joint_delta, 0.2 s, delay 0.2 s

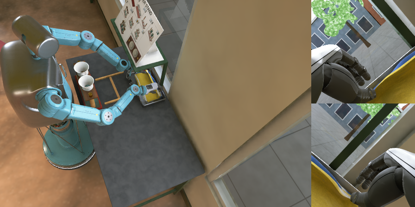R joints 53 15 -61 60 -15 -39 73, 700 -127 71, 49 0 -87, 87 0 49, 18, tips 15 30 124, 21 63 125, 4 63 125. L joints 72 6 -102 51 -1 -45 103, 698 60 68, 49 0 -87, -87 0 -49, 17, tips 15 -31 125, 21 -63 126, 4 -63 125. Torso joints 357. Base. Camera 196 -925 1500, 27 43 -86, 92 -38 10

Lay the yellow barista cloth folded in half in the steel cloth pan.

R450578511707516388473502t500500500i500501500m500500500 L514592512729495364484502t500501500i500500500m500499501
